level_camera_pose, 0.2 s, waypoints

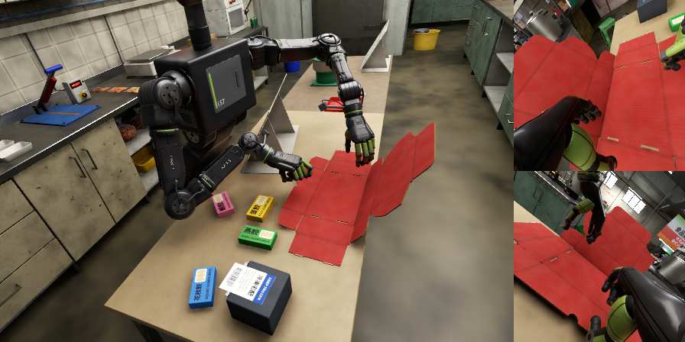R 63 621 825, 30 95 -8, 90 -31 -31, 27, tips 16 17 107, 16 76 107, 6 43 74, -10 40 66, -22 39 60. L 263 588 888, -4 100 4, -20 -5 98, 73, tips 15 -3 124, 21 -91 126, 4 -91 125, -13 -92 122, -27 -93 108. Base. Camera 1455, -8 56 82, 99 14 0
R516655456530595492590469469027t500500500i500500500m500500500r500500500l500500500 L566647472496600504480495598073t500500500i500500500m500500500r500500500l500500500 B500500500

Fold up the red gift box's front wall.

R511656453524597491589474462028i500499500m500501500r499500500l500500499 L560650465498600502496498600073
